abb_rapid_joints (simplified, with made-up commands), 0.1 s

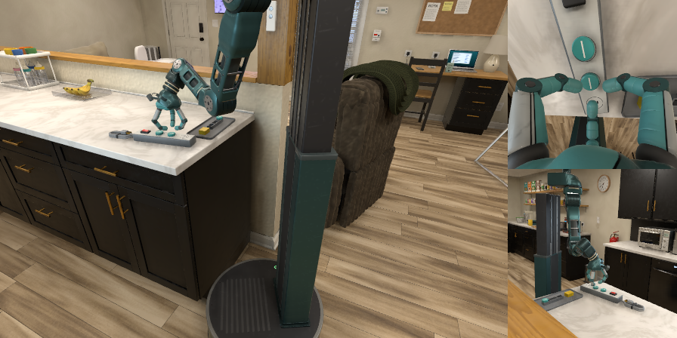R joints 56 19 92 43 -105 105, 372 -292 59, 2 0 -100, -84 -54 -2, 34, tips 0 -25 135, 22 13 136, -22 13 135. Torso joints 819. Base. Camera 121 814 491, -7 -87 -49, -100 7 1
MoveAbsJ [55.6,19.4,92.4,43.1,-104.9,105.5], v10, fine, tool0;
g_MoveTo 34.2;
Set_thumb [0.0,-25.2,135.2];
Set_index [22.2,12.8,135.6];
Set_middle [-21.9,12.7,135.2];
Set_torso [819.2];
Set_base [0.0,0.0,0.0];

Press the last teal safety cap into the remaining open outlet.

MoveAbsJ [58.9,19.8,96.1,42.7,-104.9,111.6], v200, fine, tool0;
g_MoveTo 39.6;
Set_thumb [0.0,-28.6,136.2];
Set_index [24.2,13.8,136.6];
Set_middle [-24.0,14.2,136.1];
Set_base [-0.1,0.0,0.0];
